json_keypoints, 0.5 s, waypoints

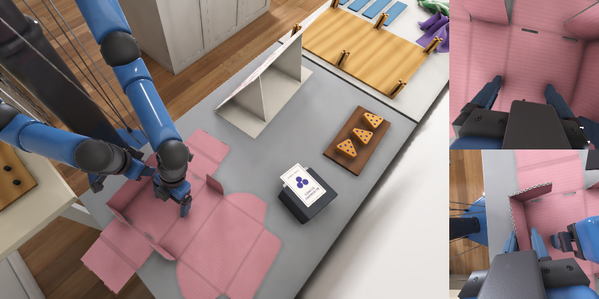R 443 -50 64, 0 34 -94, 100 1 0, 31. L 564 -81 18, 0 -31 -95, -100 0 0, 93. Base. Camera 814 -146 748, -27 38 -89, 81 59 0
{"right": {"points": [443.7, -90.9, 176.5, 418.1, -50.3, 63.7, 468.6, -49.9, 63.7]}, "left": {"points": [563.7, -44.0, 132.5, 507.3, -81.3, 18.3, 620.5, -81.2, 18.5]}, "base": [0.0, 0.0, 0.000]}

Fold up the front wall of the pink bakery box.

{"right": {"points": [445.8, -92.2, 176.0, 435.4, -51.6, 63.1, 455.4, -51.4, 63.1]}, "left": {"points": [560.6, -43.9, 122.5, 503.8, -80.9, 8.2, 617.8, -80.7, 8.3]}, "base": [0.0, -0.1, 0.000]}
